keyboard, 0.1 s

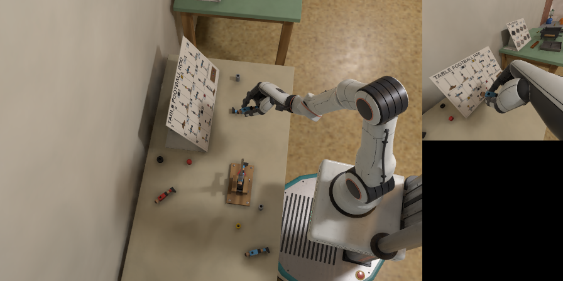R 82 1495 711, -65 74 -17, -27 -1 96, 2, tips 21 50 177, 23 83 178, 9 63 89, -14 60 80, -31 59 72. Base. Camera 1759, -4 93 36, 100 4 0

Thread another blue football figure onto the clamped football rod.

> a5 r14 s14 q4 x2
